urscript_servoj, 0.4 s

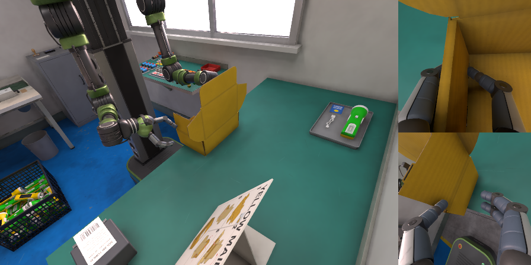R joints 21 1 102 84 -102 56, 543 -167 101, 57 60 -56, 41 -80 -44, 61, tips 0 -40 145, 12 38 147, -12 38 146. L joints -9 5 99 25 -69 76, 632 134 20, 65 19 -74, -2 -96 -27, 3, tips 0 12 142, 12 -11 147, -12 -7 145. Torso joints 585. Base. Camera 1082 -510 602, -57 53 -63, 74 66 -12
servoj([0.3604, 0.0232, 1.7758, 1.4680, -1.7788, 0.9813]) # right
rq_move(131) # right
set_thumb([0.000, -0.040, 0.145]) # right
set_index([0.012, 0.038, 0.147]) # right
set_middle([-0.012, 0.038, 0.146]) # right
servoj([-0.1487, 0.0909, 1.7234, 0.4370, -1.2102, 1.3224]) # left
rq_move(248) # left
set_thumb([0.000, 0.012, 0.142]) # left
set_index([0.012, -0.011, 0.147]) # left
set_middle([-0.012, -0.007, 0.145]) # left
set_torso([0.585])
set_base([0.000, 0.000, 0.0000])

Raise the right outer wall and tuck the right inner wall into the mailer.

servoj([0.5013, 0.1706, 1.5388, 1.4557, -1.8823, 1.0553]) # right
rq_move(128) # right
set_thumb([0.000, -0.042, 0.145]) # right
set_middle([-0.012, 0.038, 0.147]) # right
servoj([-0.1522, 0.0869, 1.7072, 0.4349, -1.1901, 1.3140]) # left
rq_move(255) # left
set_thumb([0.000, -0.005, 0.134]) # left
set_index([0.012, 0.010, 0.137]) # left
set_middle([-0.012, 0.007, 0.138]) # left
